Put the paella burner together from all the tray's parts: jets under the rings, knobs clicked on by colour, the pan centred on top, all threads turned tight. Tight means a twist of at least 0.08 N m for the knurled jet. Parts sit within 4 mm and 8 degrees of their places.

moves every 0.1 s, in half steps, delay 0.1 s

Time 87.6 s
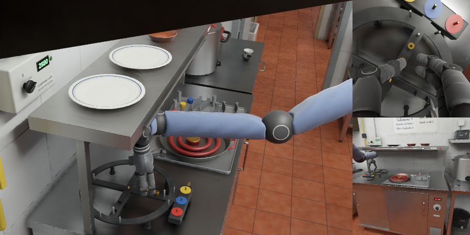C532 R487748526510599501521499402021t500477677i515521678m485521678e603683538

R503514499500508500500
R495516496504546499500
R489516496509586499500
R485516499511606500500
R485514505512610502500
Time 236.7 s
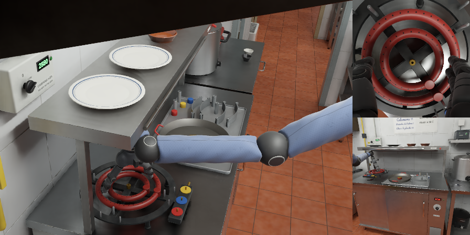C532 R470746537483595525579498561152t500406676i515592677m485592677e604702528

R581476536517474523500
R593488538508476520500
R597496542503478516500
R604502542502478513500
R611504547502480511500
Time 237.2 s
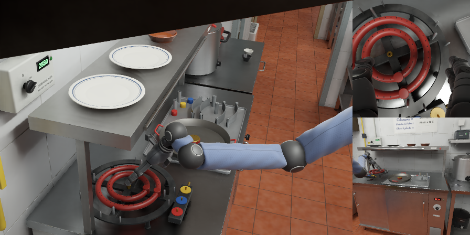C532 R491742546458586528563505578152t500406676i515593677m485592677e634726545

R620508550503480510500
R627508555502478505500
R631508556504478501500
R629504554503482497500
R624504550505484493500
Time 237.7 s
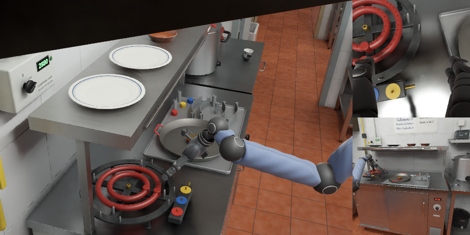C532 R522744560448583520545507589152t500406676i515593677m485592677e669744538

R615502546506484489500
R605502540507486488500
R577500528504490489500
R538498514
hold
